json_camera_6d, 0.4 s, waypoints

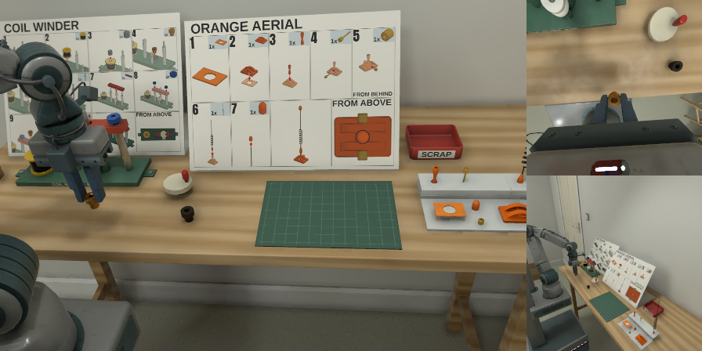R -293 31 815, 10 80 60, 99 -1 -15, 22. Camera 572, -9 -80 -59
{"arm": {"position": [-0.293, 0.031, 0.815], "rotation": [0.117, -0.603, 0.789, 0.989, -0.006, -0.151], "gripper": 0.022}}

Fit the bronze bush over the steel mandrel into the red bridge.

{"arm": {"position": [-0.302, -0.035, 0.773], "rotation": [0.117, -0.603, 0.789, 0.989, -0.005, -0.151], "gripper": 0.000}}
